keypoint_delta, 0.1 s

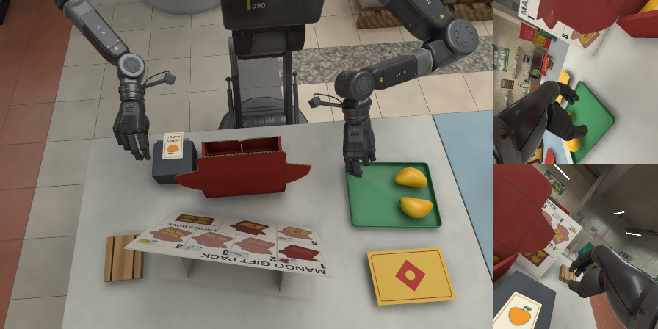R -297 733 360, 4 82 -57, 6 -57 -82, 13, tips 15 33 124, 24 61 126, 6 61 125, -10 41 66, -21 39 60. L 284 786 353, 42 90 -8, 22 -1 98, 53, tips 15 -12 125, 23 -81 125, 7 -81 126, -10 -40 66, -21 -39 59. Base. Camera 894, -3 92 40, 100 3 0

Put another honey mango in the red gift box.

R500499500500504503501498496t500500500i500500500m500500500r500500500l500500500 L556496482483503514507503519t500500500i500499500m500500500r500500500l500500500 B500500500
